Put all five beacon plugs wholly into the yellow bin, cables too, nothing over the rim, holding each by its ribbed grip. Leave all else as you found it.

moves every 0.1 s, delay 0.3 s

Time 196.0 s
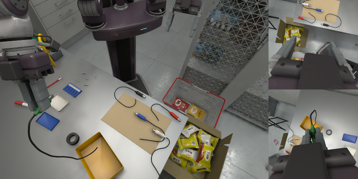C555 R441582291508583444401514507017e440528392 L545596387476581446414509551094e533511470

hold
hold
hold
hold
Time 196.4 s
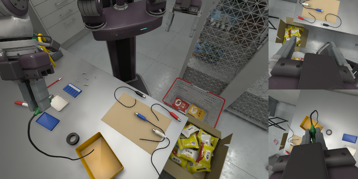C555 R441582291508583444401514507017e440528392 L545596387476581446414509551094e533511470

hold
hold
hold
hold
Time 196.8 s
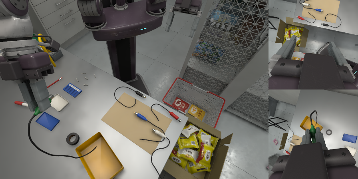C555 R441582291508583444401514507017e440528392 L545596387476581446414509551094e533511470

hold
R500502503500497503500
R500506505501492506500
R499513507502484509500
R498519509504479512500
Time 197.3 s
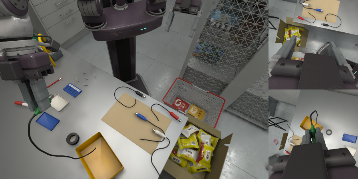C555 R441582291507583444401513507017e440528392 L545596387476581446414509551094e533511470

R498522511504476513500
R498522511504475513500
R499525512505475512500
R500529513505476512500
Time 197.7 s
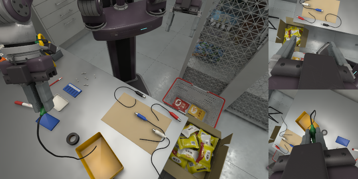C555 R441587293508585448401501487017e440528391 L545596387476581446414509551094e533511470

R502534514505480512500
R504538514505486511500
R508540511504496510500
R511541507504504509500
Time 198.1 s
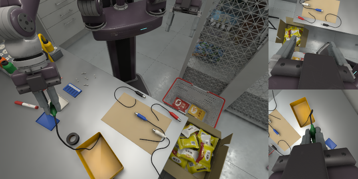C555 R440598297509590457414486452017e439530389 L545596387476581446414509551094e533511470

R512540501504508508500
R512539497504508507500
R512538491504504506500
R511538487504499505500
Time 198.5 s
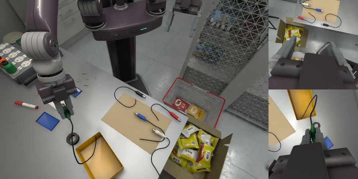C555 R444618301497594465420477444017e445536383 L545596387476581446414509551094e533511470

R511538483503497502500
R510535480502499499500
R512532480500507495500
R513528481499516492500
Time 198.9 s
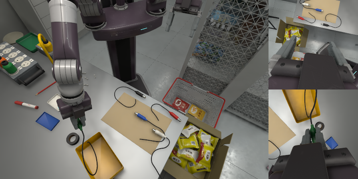C555 R449635297488595472421474445017e449551373 L545596387476581446414509551094e533511470

R512522484497523491500
R510516487496526490500
R508513491496527490500
R507512493496527490500
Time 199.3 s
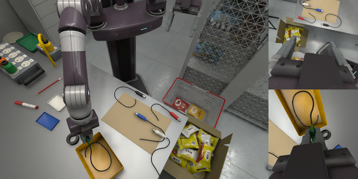C555 R454649288491596475412481457017e451567366 L545596387476581446414509551094e533511470

R506513494496527491500
R505515495496527492500
R501519497497524495500
R497523500498520498500
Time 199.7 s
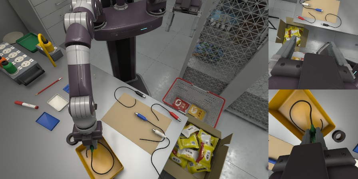C555 R457655284494596473400493496017e452576364 L545596387476581446414509551094e533511470

R495522502500513500500
R494517503500506501500
R495511503500502502500
R497507503500501501500
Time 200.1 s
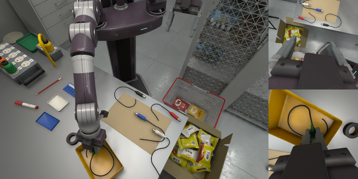C555 R457665283491596472404499529017e453585363 L545596387476581446414509551094e533511470

hold
R499499501
hold
hold
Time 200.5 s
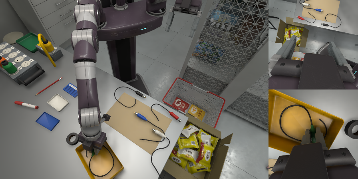C555 R455669283488596473405498532017e453588363 L545596387476581446414509551094e533511470

R500499502500500501510
R500499502500500501508
R500499501500500500500
hold
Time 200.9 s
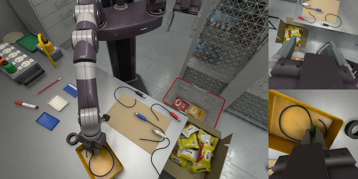C555 R455669283488596473405497532017e453588363 L545596387476581446414509551094e533511470

hold
R500499502
hold
hold
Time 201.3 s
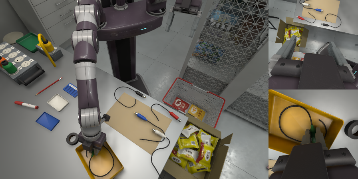C555 R455669283488596473405497532025e453588363 L545596387476581446414509551094e533511470

hold
R501489503501500500500
R502477506
R504462510501500500500
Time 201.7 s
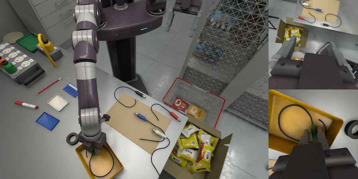C555 R455670283488596473405497532025e453588363 L545596387476581446414509551094e533511470

R507453516503499500500
R516458530506495500500
R524473543510490500503
R529487551512483500500
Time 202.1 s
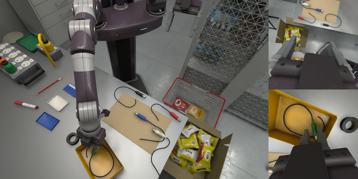C555 R457656287488596475405497532025e454573365 L545596387476581446414509551094e533511470

R531498553513478500504
R532503553512475499500
R532503553509474498505
R532503553506473498500
